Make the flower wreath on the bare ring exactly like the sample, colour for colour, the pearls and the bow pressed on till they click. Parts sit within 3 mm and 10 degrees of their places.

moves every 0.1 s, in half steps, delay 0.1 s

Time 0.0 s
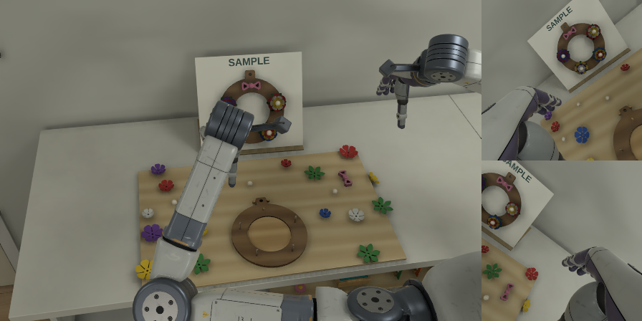C545 R590675469500600500483500599096t515488623i521606624m504606625r487607622l472604602e672658442 L498689436500600500517500401096t515512623i521394624m504394625r488393622l472396602e475692353

hold
R500496500 L500496500
R500488500e500488500 L500488500e500488500
R500474500e500474500 L500474500e499472498
R500460500e500460500 L500460500e500460500
R502450499e499454498 L500450500e501456504
R500446500e499452498 L500446500e501458509
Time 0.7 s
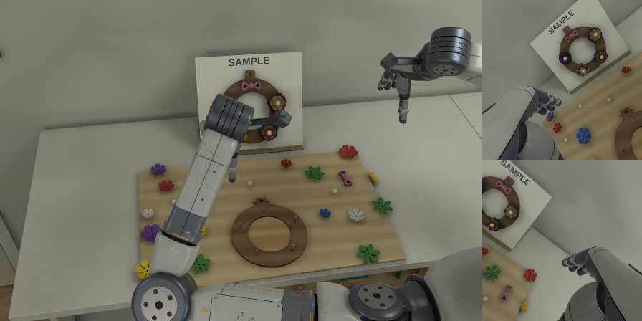C545 R590668469500600500483500599096t515488623i521606624m504606625r487607622l472604602e672650442 L498683436500600500517500401096t515512623i521394624m504394625r488393622l472396602e475685354

R500454500e499454498 L500452500e501458504
R500456500e500456500 L500458500e501460502
R500456500e500456500 L500458500e500456500
R500454500e500456500 L502456499e500456500
R500458500e500458500 L500458500e499456498
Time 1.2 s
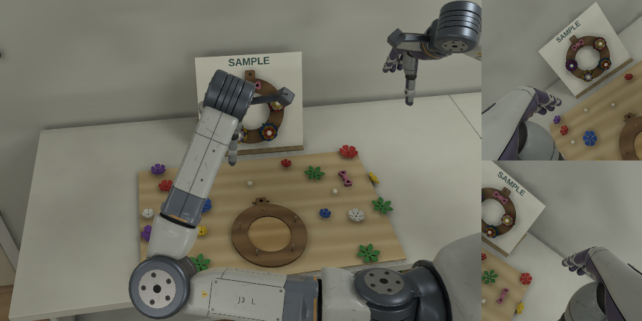C545 R590656469500600500483500599096t515488623i521606624m504606625r487607622l472604602e671639442 L498671436500600500517500401096t515512623i521394624m504394625r488393622l472396602e475674354

R500462500e501460502 L500460500e501458497
R500458500e500456500 L500456500e500456500
R500456500e500456500 L500456500e500456500
R500458500e500458500 L500458500e500458500
R500460500e500458500 L500460500e500458500
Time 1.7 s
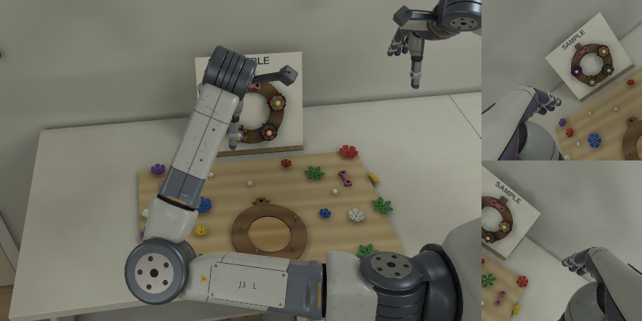C545 R590645469500600500483500599096t515488623i521606624m504606625r487607622l472604602e671628442 L498660436500600500517500401096t515512623i521394624m504394625r488393622l472396602e475663354

R500462500e500460500 L500460500e499458498
R500460500e500460500 L500460500e500460500
R500460500e500462500 L500462500e499460498
R500468500e501466502 L500470500e498462494
R500482500e502476503 L500482500e499470491
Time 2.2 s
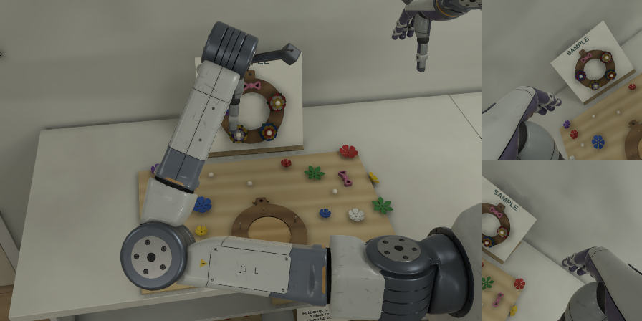C545 R590635469500600500483500599096t515488623i521606624m504606625r487607622l472604602e671618442 L498650436500600500517500401096t515512623i521394624m504394625r488393622l472396602e475653354

hold
hold
hold
hold
L500498500
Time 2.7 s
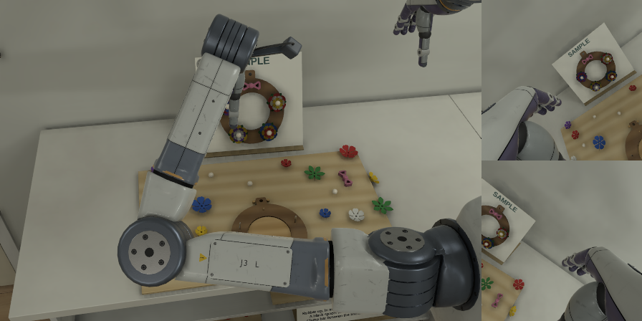C545 R590634469500600500483500599096t515488623i521606624m504606625r487607622l472604602e672617442 L498649436500600500517500401096t515512623i521394624m504394625r488393622l472396602e475651353

B500501500
B500508500
B500520500
B500535500
B500548500
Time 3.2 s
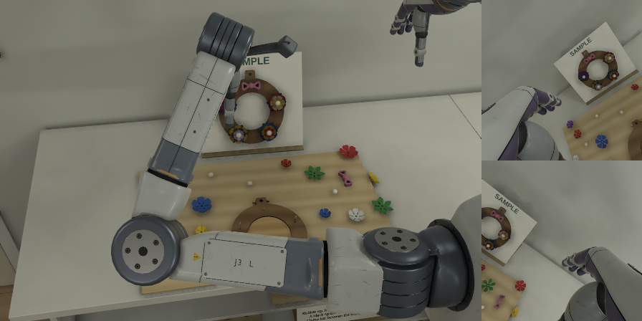C545 R584634468499600500483500599096t515488623i521606624m504606625r487607622l472604602e664617441 L492648435499600500517500401096t515512623i521394624m504394625r488393622l472396602e467651352

B500557501
B500560501
B500560500
B500555500
B500548500
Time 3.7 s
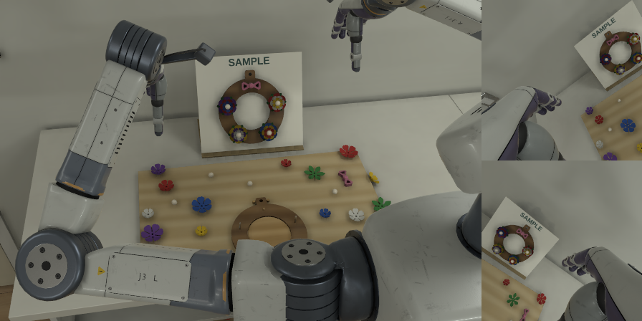C545 R551634462500600500483500599096t515488623i521606624m504606625r487607622l472604602e633617435 L459649429500600500517500402096t515512623i521394624m504394625r488393622l472396602e437651346

B500537500
B500523500
hold
hold
hold
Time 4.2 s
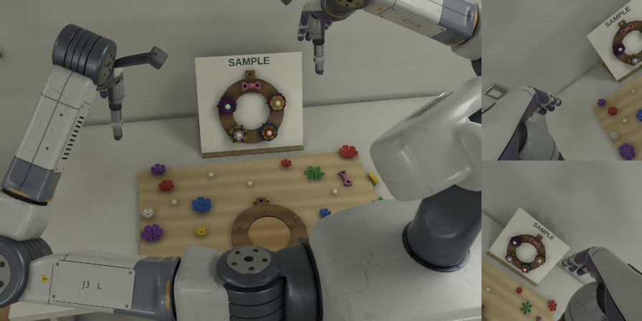C545 R540634460500600500483500599096t515488623i521606624m504606625r487607622l472604602e622617433 L448649427501600500517500402096t515512623i521394624m504394625r488393622l472396602e426651344

hold
hold
hold
hold
hold
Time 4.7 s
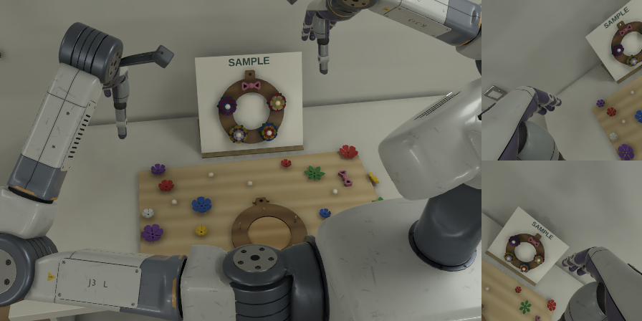C545 R540634460500600500483500599096t515488623i521606624m504606625r487607622l472604602e623617434 L448649427500600500517500402096t515512623i521394624m504394625r488393622l472396602e426651344

hold
hold
hold
hold
Li499500500m500509500r500502501
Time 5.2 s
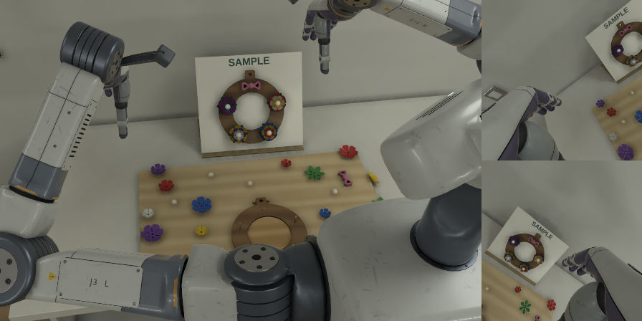C545 R541634460500600500483500599096t515488623i521606624m504606625r487607622l472604602e623617434 L449649427500600500517500402096t515512623i521394624m504394625r488393622l472396602e426651344

Li497500500m500530494r500525500l501510505
Li495500500m501552474r501555484l504540505
Li495500500m502549454r502558458l507562483
Lm502528458r502536447l506550456
Lm501509477l503522457
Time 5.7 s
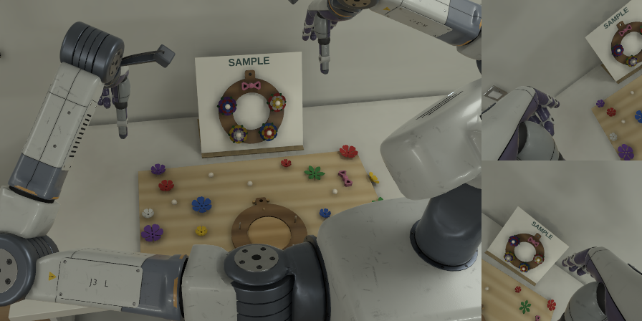C545 R541634460500600500483500599096t515488623i521606624m504606625r487607622l472604602e623617433 L449649427500600500517500402072t515512623i515395624m506455582r489459582l478460585e426651344

Lm500501493r501501486l500501475
Lm500500498r500500496l500500494
Lm500500499l500500498
Ri499500500m500495500r500499500 Lr500500499l500500498
Ri497500500m500471496r500482501l500495503 Ll501500498
Ri496500500m501447477r501452490l503467506 Ll501500499
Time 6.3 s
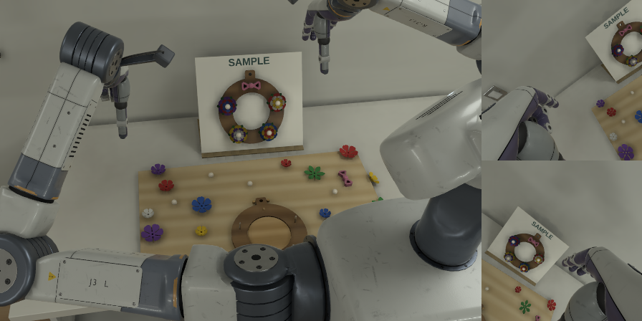C545 R541634460500600500483500599096t515488623i520606624m504602625r487605622l472604602e623617434 L449649427500600500517500402072t515512623i515395624m506456574r490460566l478461560e426651344

Ri495500500m502449460r502438461l507440489
Rm502471456r502458450l507444460
Rm501490473r501485459l502473455
Rl501496471
Rm500499497l500501490
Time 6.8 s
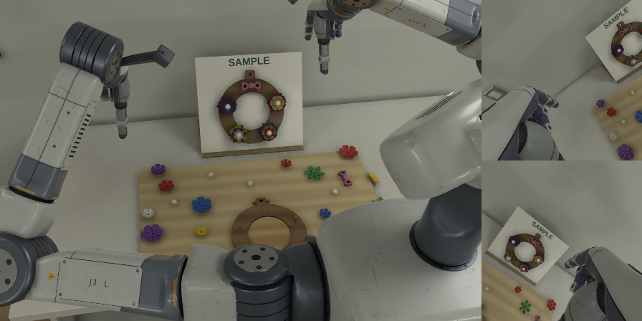C545 R541634460500600500483500599072t515488623i515605624m506544576r490540570l478538566e623617433 L449649427500600500517500402072t515512623i515395624m506456574r490460566l479461560e426651344

Rt500501501i500498501r501500498l501500496 Lt500499501i500502501
R512506499500498500500t500512501i500483499e516498499 L508508494500506500500t500488502i500517500
R530516498500494500500t500513501r500500499e544496496 L523522487500514500500t500488501i500517499
R551536496500492500500t500513501i500487494e567508498 L537544479500522500500t500487501i500513495
R561556494500492500500i501487484 L544564476500524500500i501512483
